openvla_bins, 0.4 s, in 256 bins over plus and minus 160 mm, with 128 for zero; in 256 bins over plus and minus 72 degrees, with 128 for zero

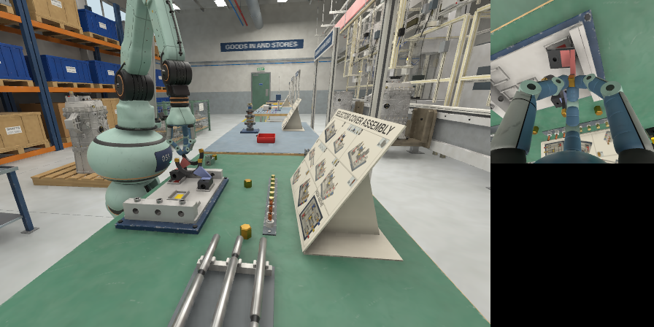R -211 -43 791, 1 96 30, 86 -16 49, 2, tips 0 -11 146, 9 5 145, -4 3 143. Base. Camera 1120, -2 -96 -29

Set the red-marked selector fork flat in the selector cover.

128 128 127 134 114 123 17 128 128 128 129 128 129 127 128 129 128 128 128
